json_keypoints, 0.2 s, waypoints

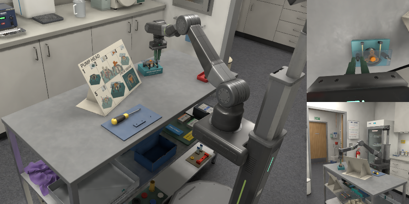R 759 -182 95, 0 0 -100, 25 97 0, 14. Base. Camera -496 1096 901, 59 -60 -54, -68 -73 6
{"arm": {"points": [758.6, -181.8, 214.7, 754.8, -198.4, 94.7, 763.2, -165.4, 94.7]}, "base": [0.0, 0.0, 0.000]}

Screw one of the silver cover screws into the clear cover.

{"arm": {"points": [758.8, -181.6, 214.8, 763.7, -197.8, 94.8, 754.5, -165.1, 94.8]}, "base": [0.1, 0.0, 0.000]}
